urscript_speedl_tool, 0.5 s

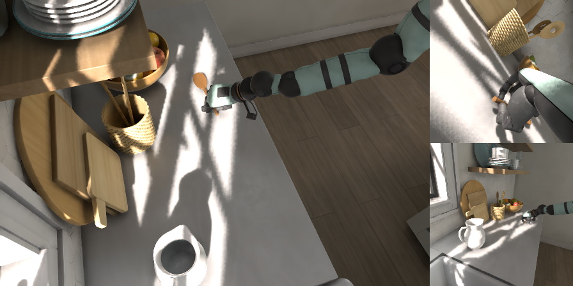R -3 846 682, -14 93 33, -99 -14 -2, 0, tips 13 36 107, 21 54 110, 5 44 64, -12 41 57, -27 39 52. Base. Camera 860, 0 84 54, 100 0 0

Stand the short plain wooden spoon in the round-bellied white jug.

speedl(in_tool([0.068, 0.024, -0.135, 0.04, 0.56, 0.32]), a=5)
rq_move(255)
set_thumb([-0.002, -0.015, 0.009])
set_index([0.000, 0.013, 0.011])
set_middle([0.000, 0.002, -0.002])
set_ring([0.000, 0.002, -0.001])
set_little([0.000, 0.002, -0.002])
set_base([0.000, 0.000, 0.000])
